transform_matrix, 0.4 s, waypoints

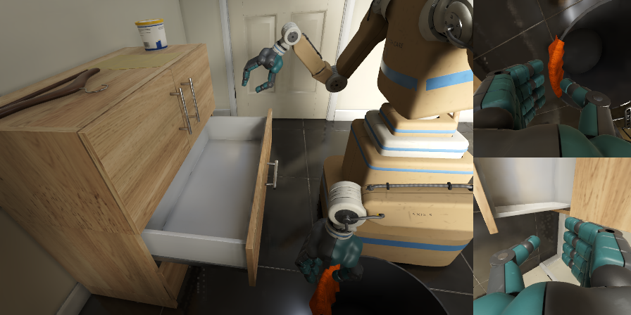R 622 -247 612, 63 -1 -78, 78 0 63, 48, tips 0 -39 180, 43 35 184, 14 35 184, -14 35 184, -43 35 184. L 335 499 345, 0 -1 -100, -92 39 -1, 32, tips 0 31 180, 43 -28 184, 14 -28 184, -14 -28 184, -43 -28 184. Camera 469 862 993, 19 -78 -59, -98 -18 -8
right matrix: 0.007 0.775 0.632 0.622 1.000 -0.001 -0.011 -0.247 -0.008 0.632 -0.775 0.612; gripper: 0.048; thumb: 0.000 -0.039 0.180; index: 0.043 0.035 0.184; middle: 0.014 0.035 0.184; ring: -0.014 0.035 0.184; little: -0.043 0.035 0.184
left matrix: -0.390 -0.921 0.005 0.335 -0.921 0.390 -0.007 0.499 0.004 -0.007 -1.000 0.345; gripper: 0.032; thumb: 0.000 0.031 0.180; index: 0.043 -0.028 0.184; middle: 0.014 -0.028 0.184; ring: -0.014 -0.028 0.184; little: -0.043 -0.028 0.184

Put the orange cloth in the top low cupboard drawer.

right matrix: 0.007 0.776 0.630 0.622 1.000 -0.001 -0.010 -0.247 -0.008 0.630 -0.776 0.610; thumb: 0.000 -0.038 0.180
left matrix: -0.375 -0.927 0.008 0.334 -0.927 0.375 -0.001 0.502 -0.002 -0.008 -1.000 0.284
